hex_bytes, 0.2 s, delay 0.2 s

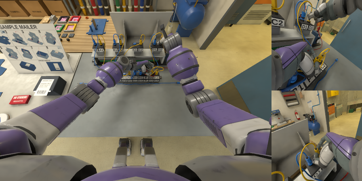R 165 393 571, -42 68 61, 81 -2 58, 4, tips 18 33 107, 19 59 108, 7 45 62, -11 44 56. L 117 504 392, 71 57 -41, -48 -3 -88, 3, tips 18 -34 106, 20 -61 107, 6 -44 70, -10 -42 61. Base. Head 0 63. Camera 559, 0 89 45, 100 0 0

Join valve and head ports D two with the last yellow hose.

800800800800800800DEA7F67D57F47F982C7FF8007F384E8077DF8538057FB804800800800DA68067E97FE7FF80F801800800800800800800800800800800800
